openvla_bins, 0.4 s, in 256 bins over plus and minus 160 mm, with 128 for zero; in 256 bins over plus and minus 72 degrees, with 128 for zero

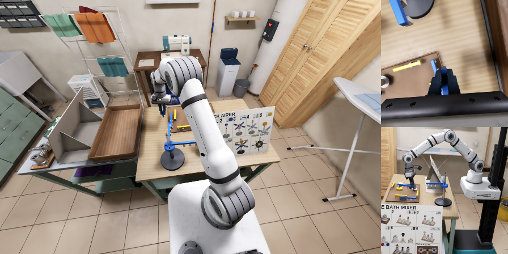R -182 -95 840, -2 77 64, -100 -6 5, 11. Base. Head -9 51. Camera 756, 0 -63 -78

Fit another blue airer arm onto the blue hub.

126 150 99 128 109 105 0 128 128 128 128 128
